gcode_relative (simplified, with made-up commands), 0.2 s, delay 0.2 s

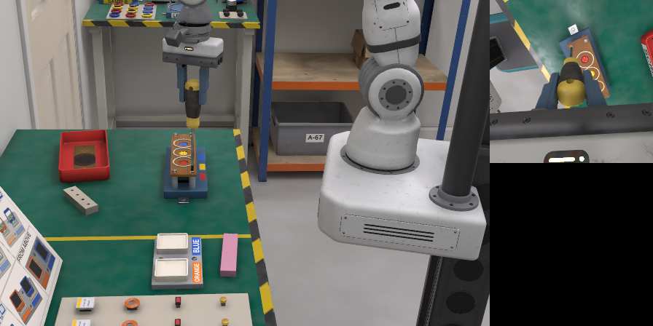R 448 67 228, 0 0 -100, 100 -7 0, 31. Base. Camera 135 1241 691, 15 -88 -45, -98 -19 4

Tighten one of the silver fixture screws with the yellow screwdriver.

G91 G1 X-1.3 Y1.2 Z0.4 A0.2 B-0.2 C-23.3 S0.5
